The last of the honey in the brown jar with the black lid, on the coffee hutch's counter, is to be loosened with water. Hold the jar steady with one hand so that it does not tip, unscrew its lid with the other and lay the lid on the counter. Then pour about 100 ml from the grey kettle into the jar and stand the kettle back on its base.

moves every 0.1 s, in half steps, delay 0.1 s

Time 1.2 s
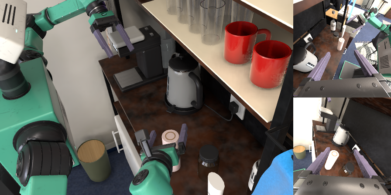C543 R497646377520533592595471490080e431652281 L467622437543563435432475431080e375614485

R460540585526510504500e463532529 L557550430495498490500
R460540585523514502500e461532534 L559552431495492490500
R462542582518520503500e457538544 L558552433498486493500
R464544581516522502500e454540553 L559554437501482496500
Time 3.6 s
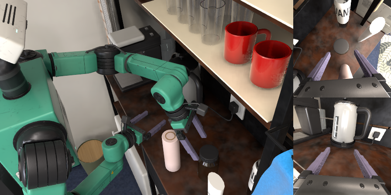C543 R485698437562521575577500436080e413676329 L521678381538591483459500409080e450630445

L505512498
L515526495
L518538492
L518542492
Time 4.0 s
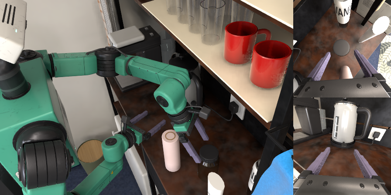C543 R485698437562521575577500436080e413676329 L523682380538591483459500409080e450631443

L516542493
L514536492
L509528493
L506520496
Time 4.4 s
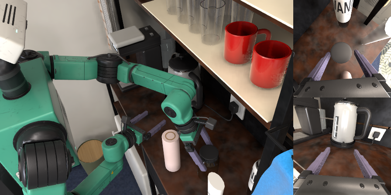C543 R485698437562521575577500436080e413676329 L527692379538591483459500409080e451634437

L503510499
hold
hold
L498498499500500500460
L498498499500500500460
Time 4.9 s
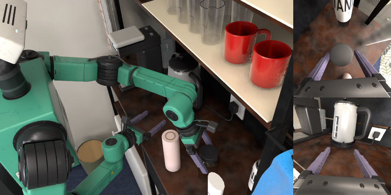C543 R485698437562521575577500436080e413676329 L528693379538591483459500409080e451635436

L498498499500500500460
L498498499500500500460
L498498499500500500490
L498498499501500498490
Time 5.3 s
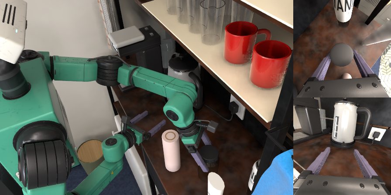C543 R485698437562521575577500436080e413676329 L528693379538591483459500409067e451635436

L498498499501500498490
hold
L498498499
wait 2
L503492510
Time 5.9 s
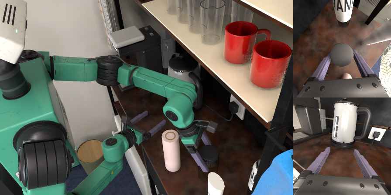C543 R485698437562521575577500436080e413676329 L528693378539591483459501409067e451635436

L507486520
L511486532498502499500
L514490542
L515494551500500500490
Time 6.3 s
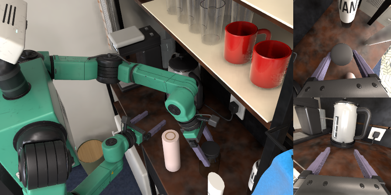C543 R485698437562521575577500436080e413676329 L531691385539591482458500409069e450634439

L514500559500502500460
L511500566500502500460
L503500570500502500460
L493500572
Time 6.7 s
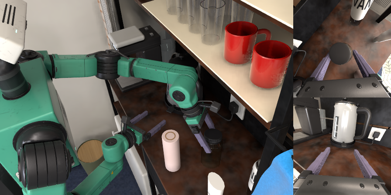C543 R485698437562521575577500436080e413676329 L533691397538591482457500410071e449634444

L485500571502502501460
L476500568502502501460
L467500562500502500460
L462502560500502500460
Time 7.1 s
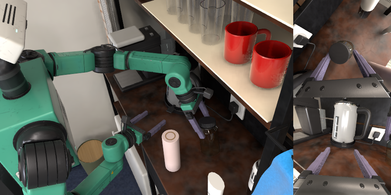C543 R485698437562521575577500436080e413676329 L529690413539590481456500410066e442635458

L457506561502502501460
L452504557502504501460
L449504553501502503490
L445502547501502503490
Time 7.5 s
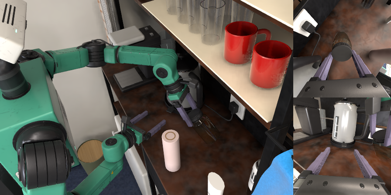C543 R485698437562521575577500436080e413676329 L521691425539590480454500411059e434636467

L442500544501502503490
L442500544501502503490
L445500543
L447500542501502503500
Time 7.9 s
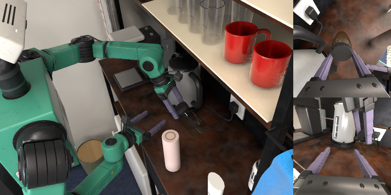C543 R485698437562521575577500436080e413676329 L509691436538590480453500412058e422636476

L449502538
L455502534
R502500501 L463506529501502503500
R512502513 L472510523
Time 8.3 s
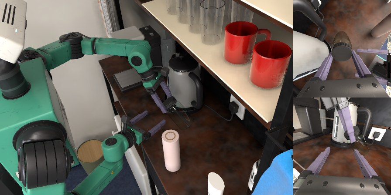C543 R485698437562521575577500436080e413676329 L499691444538590479452500412058e410634482

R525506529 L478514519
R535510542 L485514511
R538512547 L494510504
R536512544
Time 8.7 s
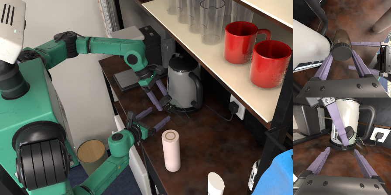C543 R492700445563521575576499435080e420678337 L496693450540590482454503411058e404633483

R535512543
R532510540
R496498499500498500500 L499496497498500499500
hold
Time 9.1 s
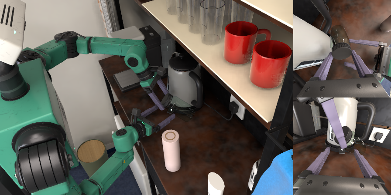C543 R496701447567520571573498432080e424678341 L497694451541590488457508410059e405633483

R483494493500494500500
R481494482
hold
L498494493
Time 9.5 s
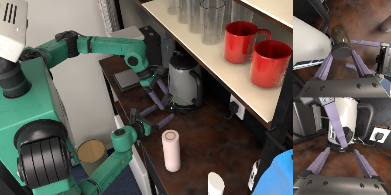C543 R494700447566520572574498433080e423678339 L497694452541590486456505410059e405633484

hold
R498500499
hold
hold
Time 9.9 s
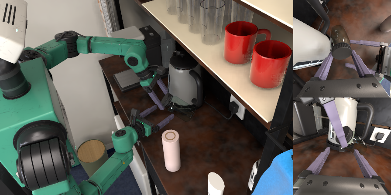C543 R494701447566520573575498433080e423678339 L497694451541590486456505410059e405633484

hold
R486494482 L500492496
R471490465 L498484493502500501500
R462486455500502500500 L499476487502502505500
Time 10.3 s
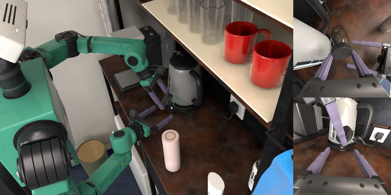C543 R491700444565520573575498434080e419678336 L497692451540590486456506410059e405633484

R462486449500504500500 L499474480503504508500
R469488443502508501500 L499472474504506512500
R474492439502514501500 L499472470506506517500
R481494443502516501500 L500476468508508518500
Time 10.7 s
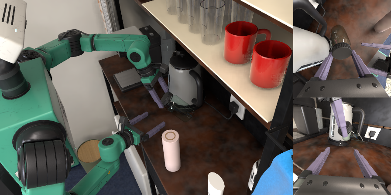C543 R484698432569521569571499429080e410675327 L497687446530595488452504412058e412632482

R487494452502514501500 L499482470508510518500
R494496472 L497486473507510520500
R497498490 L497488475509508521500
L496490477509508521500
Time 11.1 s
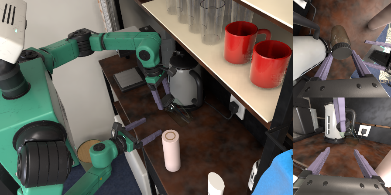C543 R482697425573521565566500425080e407674322 L496684441514599493446501416058e424630477

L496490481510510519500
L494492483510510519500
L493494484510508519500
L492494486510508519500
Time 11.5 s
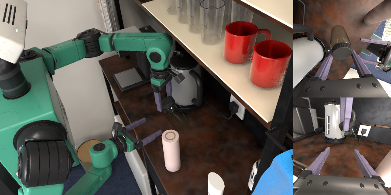C543 R482697426573521565566500425080e408674322 L495683437498600500440498420058e433628471

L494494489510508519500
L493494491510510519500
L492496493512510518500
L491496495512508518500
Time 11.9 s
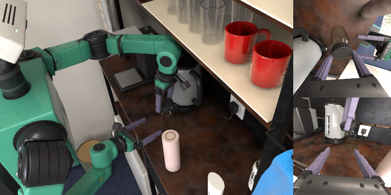C543 R482697426573521565566500425080e408674322 L494682436484599507436495424058e439626465

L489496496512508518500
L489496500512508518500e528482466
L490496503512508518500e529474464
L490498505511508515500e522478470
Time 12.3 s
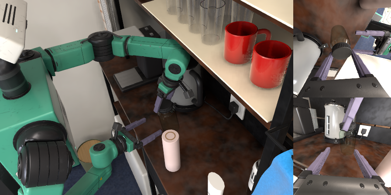C543 R482697425573521565566500425080e408674322 L492682436469593519432493427058e446622456

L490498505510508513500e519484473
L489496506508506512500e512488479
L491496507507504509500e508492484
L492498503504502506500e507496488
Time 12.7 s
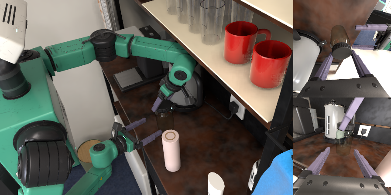C543 R482697425573521565566500425080e408674322 L490682437462588527429491430058e449619452

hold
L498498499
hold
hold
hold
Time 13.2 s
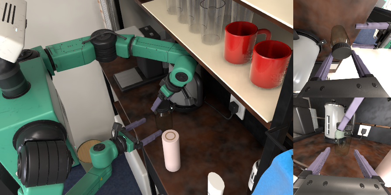C543 R482697425573521565566500425080e408673322 L490682437461588528429491430058e449619451

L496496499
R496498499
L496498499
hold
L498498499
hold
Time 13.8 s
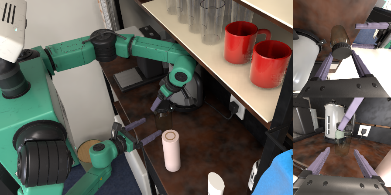C543 R482697425573521565566500425080e408673322 L490682437461588528429491430058e449619451

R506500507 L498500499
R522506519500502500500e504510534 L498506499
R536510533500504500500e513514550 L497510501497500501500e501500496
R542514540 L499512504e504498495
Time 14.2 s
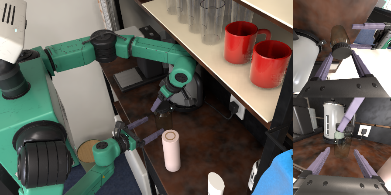C543 R487699430574520564565500424080e410675328 L490684438461588527429490430058e449619451

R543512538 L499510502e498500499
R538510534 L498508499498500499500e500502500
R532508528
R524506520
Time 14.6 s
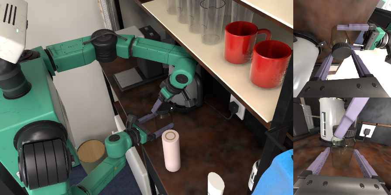C543 R495701437575520563565500424080e416677335 L490686438461588526429489430058e449619451

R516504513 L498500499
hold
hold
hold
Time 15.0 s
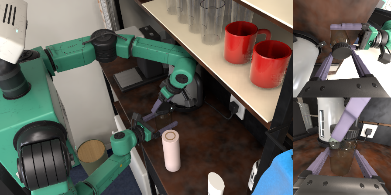C543 R498702439575521563565500424080e419678339 L490686438461588526429489431058e449619451

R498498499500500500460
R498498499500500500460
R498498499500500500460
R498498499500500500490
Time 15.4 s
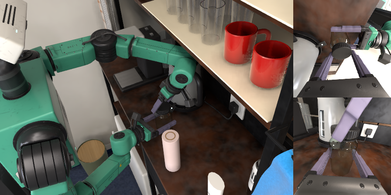C543 R498702439574521563565500424068e419678339 L490686438461588526429489431058e449619451

R498498499500500500490
R498498499500500500490
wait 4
L496502499500500500522
hold
hold
L498500499
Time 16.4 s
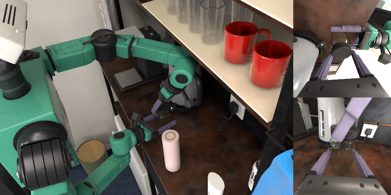C543 R498702439575521563565500424068e419678339 L490686438461588526429489431073e449619451

hold
hold
L499498497496500494500
L501496496489500485500
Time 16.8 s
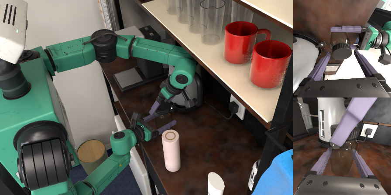C543 R498702439574521563565500424068e419678339 L490686438461589526429489431080e448619452

L502494494485500477500
L505494493483500472500
L505494493481500471500
L505494491480500473500
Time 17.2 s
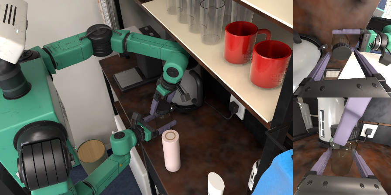C543 R498702439574521563565500424068e419678339 L491685437478596515427494432080e441618464

L505492491482500474500
L505492491482500474500
L503494493486520482500
L500496496492558493500
